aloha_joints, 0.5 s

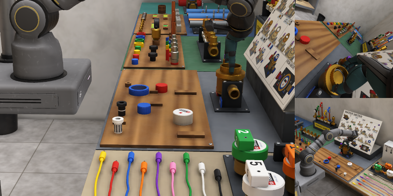R joints 8 52 -8 59 44 80 -111, 572 -3 923, 0 0 -100, 8 100 0, 49, tips 12 7 105, 20 69 105, 5 69 105. Torso joints 530. Base. Camera 389 -1261 1264, -3 95 -32, 100 3 0
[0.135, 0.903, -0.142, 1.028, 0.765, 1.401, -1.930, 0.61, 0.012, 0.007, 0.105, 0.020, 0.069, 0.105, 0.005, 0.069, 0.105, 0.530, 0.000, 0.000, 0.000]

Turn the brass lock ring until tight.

[-0.215, 0.478, -0.383, 1.749, 0.898, 0.473, -1.045, 0.41, 0.014, 0.024, 0.103, 0.019, 0.059, 0.104, 0.005, 0.058, 0.103, 0.531, 0.000, 0.000, 0.000]
